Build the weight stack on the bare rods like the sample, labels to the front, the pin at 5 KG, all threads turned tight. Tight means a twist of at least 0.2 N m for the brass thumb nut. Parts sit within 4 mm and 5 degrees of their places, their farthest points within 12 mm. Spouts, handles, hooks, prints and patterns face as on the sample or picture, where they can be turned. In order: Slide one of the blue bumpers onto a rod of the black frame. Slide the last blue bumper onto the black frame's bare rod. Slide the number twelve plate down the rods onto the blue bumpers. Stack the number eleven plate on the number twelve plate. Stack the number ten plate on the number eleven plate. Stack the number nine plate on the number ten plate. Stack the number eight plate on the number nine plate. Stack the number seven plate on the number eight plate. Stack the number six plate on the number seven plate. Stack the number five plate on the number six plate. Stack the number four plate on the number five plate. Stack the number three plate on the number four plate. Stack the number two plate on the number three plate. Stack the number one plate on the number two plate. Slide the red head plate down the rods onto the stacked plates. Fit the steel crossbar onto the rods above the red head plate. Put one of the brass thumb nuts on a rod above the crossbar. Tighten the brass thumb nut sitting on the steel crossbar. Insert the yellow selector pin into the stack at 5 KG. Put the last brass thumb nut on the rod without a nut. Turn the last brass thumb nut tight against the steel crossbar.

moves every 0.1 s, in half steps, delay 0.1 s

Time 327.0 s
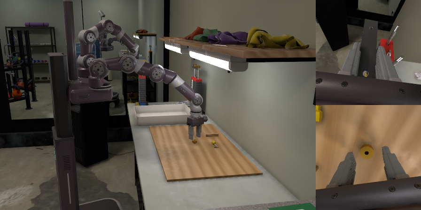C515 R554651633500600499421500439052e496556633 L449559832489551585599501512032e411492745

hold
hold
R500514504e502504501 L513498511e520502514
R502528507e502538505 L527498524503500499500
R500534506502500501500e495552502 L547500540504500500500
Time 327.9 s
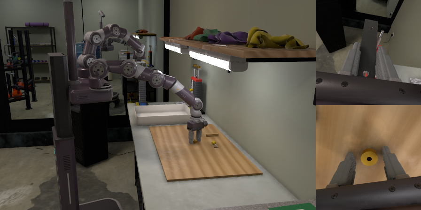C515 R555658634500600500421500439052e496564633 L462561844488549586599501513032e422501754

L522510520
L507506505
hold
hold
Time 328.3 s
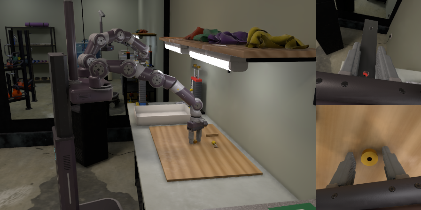C515 R555658634500600500421500439052e496564633 L469563850489548587599500513032e427507759

hold
hold
hold
hold
R496498499 L497494497
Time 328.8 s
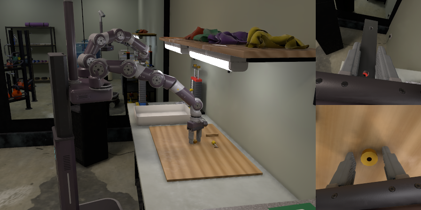C515 R555658634500600500421500439052e496564633 L469563850489549587599500513032e427507759

hold
hold
hold
R496498499500500500460
R496498499500500500460
R498498499500500500460
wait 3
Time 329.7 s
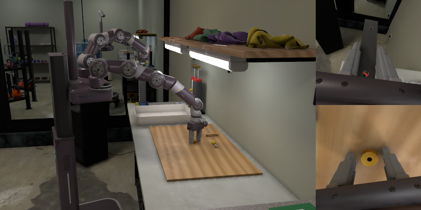C515 R555658634500600500421500439040e496565633 L469563850489549587599500513032e427507758

R496496499500500500472
R496496499
hold
hold
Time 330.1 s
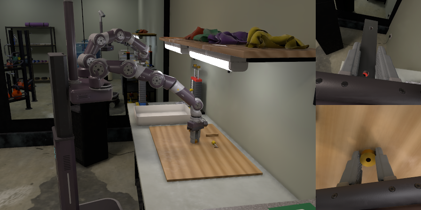C515 R555658634500600500421500439029e496565633 L469563850489549587599500513032e427507758

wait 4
R496484499
R496462499
R496446499
R496444500
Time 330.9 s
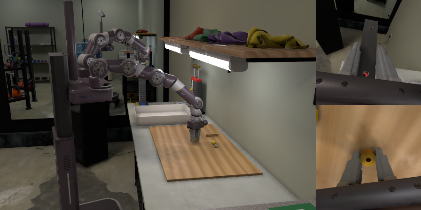C515 R555654634500600500421500439029e496557633 L469563850489549587599500513032e427507758

R496456500
R498476499
hold
hold
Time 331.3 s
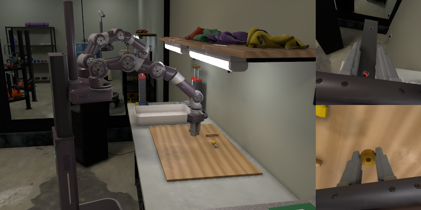C515 R555647634500600500421500439029e496552633 L469563850489549587599500513032e427507759

R496498499
hold
hold
L497498497
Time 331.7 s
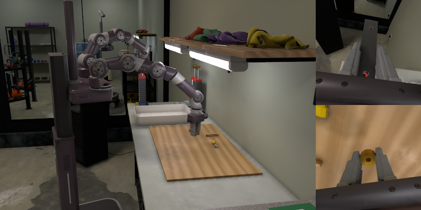C515 R555647634500600500421500439029e496551633 L469563850489549587599500513032e427507758

L495502496
L495506496
L496506499
L496506499
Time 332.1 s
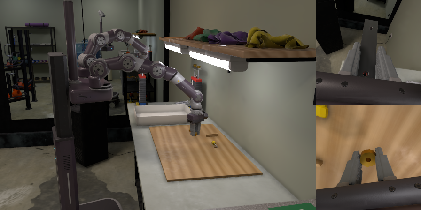C515 R555647634500600500421500439029e496552633 L469565850489549587599500513032e427507759

L497508497
L497508497
L499508497
L497508497
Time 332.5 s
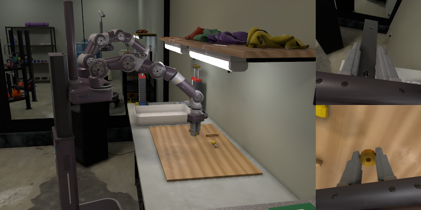C515 R555647634500600500421500439029e496552633 L468567850489549587599500513032e427509759

L497508497
L497506497
L497506497
L497504497
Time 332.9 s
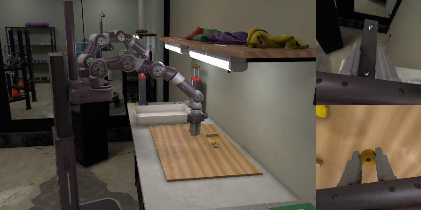C515 R555647634500600500421500439029e496552633 L468570849489549587599500513032e428510759

hold
hold
L499496497
hold
hold
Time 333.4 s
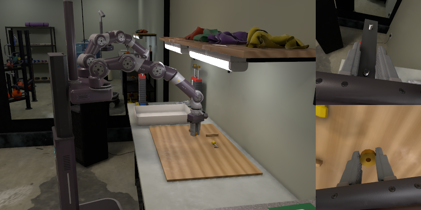C515 R555647634500600500421500439029e496552633 L469570850489548587599500513032e428510759

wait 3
R485482500500498500500 L496498499500500500515
R470462505500496500500
R451436511500494500500 L496496499
R434418515500492500500 L495496496
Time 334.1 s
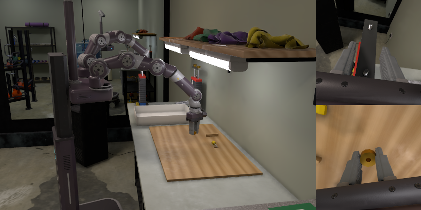C515 R551642635500600500422500438029e495539634 L469570849489548587599501513047e428510759

R425406515499490502500 L497494480
R418400517499488504500 L502488458
R418398517500488504500 L507480429
R419400515501488503500 L503476406
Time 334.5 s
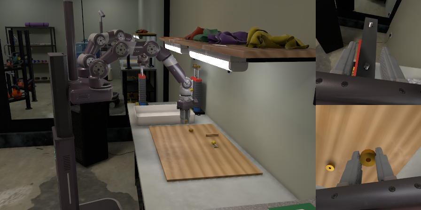C515 R535623638501600499427500432029e484513636 L469568843489548587599500513047e427506754

R419400515501488503500 L476476398
R418400517499488502500 L443482404
R417398519499490502500 L418490424500498500500
R419400519499490502500 L411496443
